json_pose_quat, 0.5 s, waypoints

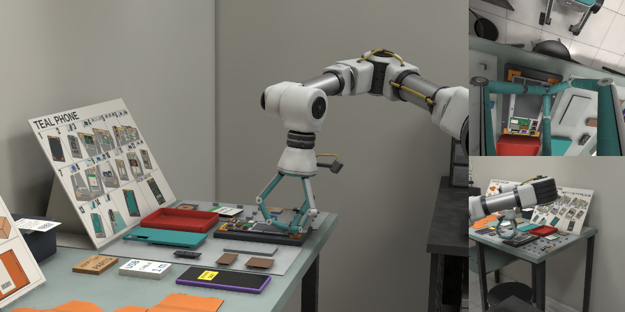R 493 -111 1, 8 8 -99, 26 96 10, 6, tips 0 -9 166, 9 5 167, -9 5 167. Base. Camera 153 1343 476, 30 -94 -19, -95 -30 0
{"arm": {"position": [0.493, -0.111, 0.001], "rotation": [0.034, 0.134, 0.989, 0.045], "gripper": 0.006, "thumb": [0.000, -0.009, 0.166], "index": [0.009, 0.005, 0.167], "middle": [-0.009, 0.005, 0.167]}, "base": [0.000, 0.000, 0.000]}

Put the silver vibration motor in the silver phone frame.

{"arm": {"position": [0.492, -0.114, -0.003], "rotation": [0.035, 0.135, 0.989, 0.048], "gripper": 0.000, "thumb": [0.000, -0.003, 0.163], "index": [0.001, 0.000, 0.162], "middle": [0.000, 0.000, 0.162]}}
